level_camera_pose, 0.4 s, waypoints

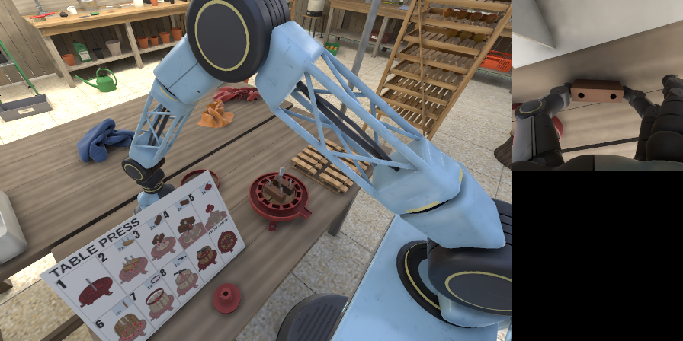R -306 717 480, -2 100 0, -87 -2 -49, 78, tips 0 -53 176, 30 113 166, 0 49 178, -30 113 166. Camera 744, 1 70 72, 100 -2 0
R424679370498600500413498451078t500500500i500500500m500500500r500500500

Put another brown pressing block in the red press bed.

R424672372498600500413498451064t500513499i500487508m500481497r500486508
